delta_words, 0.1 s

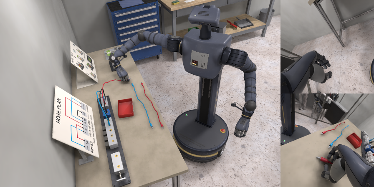R -264 1082 1424, 7 100 5, 54 0 -84, 11, tips 18 28 106, 17 66 108, 6 43 74, -10 40 66, -22 39 59. L 532 1277 923, 0 100 0, 62 0 78, 15, tips 15 -32 124, 21 -62 125, 4 -62 126, -12 -63 122, -28 -65 109. Base. Camera 1936, -9 66 75, 99 13 0

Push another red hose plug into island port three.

R right 0 tipaway 0 close 3t500504500i500496500m500500500r500500500l500500500 L right 0 open 1t500501501i500500500m500500500r500500500l500500500 B500500500
